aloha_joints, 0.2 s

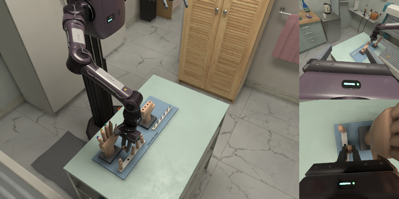R joints 77 48 -109 59 -66 -13 17, 525 -489 92, -1 -34 -94, -100 3 0, 19. L joints -37 67 71 143 -56 19 -82, 416 217 518, 64 -65 -41, -69 -72 5, 110. Torso joints 915. Base. Camera 968 -987 1107, -36 60 -71, 86 52 0
[-0.654, 1.168, 1.241, 2.492, -0.970, 0.327, -1.435, 1.00, 1.339, 0.830, -1.899, 1.022, -1.156, -0.223, 0.290, 0.17, 0.915, 0.000, 0.000, 0.000]

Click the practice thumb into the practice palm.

[-0.656, 1.167, 1.238, 2.492, -0.968, 0.325, -1.438, 1.00, 1.359, 0.845, -1.923, 1.078, -1.162, -0.225, 0.328, 0.00, 0.916, 0.000, 0.000, 0.000]
